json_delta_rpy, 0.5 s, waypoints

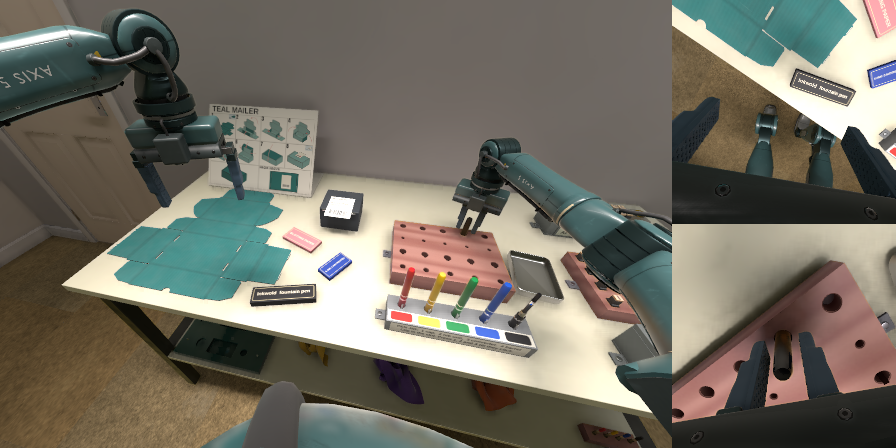R 556 -464 76, 0 0 -100, -74 -67 0, 28. L 506 139 281, 0 0 -100, 0 -100 0, 110. Base. Camera 113 -16 512, 76 -14 -64, -19 -98 0

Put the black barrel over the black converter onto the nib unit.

{"right": {"position": {"x": 0.0, "y": 0.4, "z": 1.4}, "grip": 0.00}, "base": {"forward": -0.1, "left": -0.1, "turn_left": 0.0}}
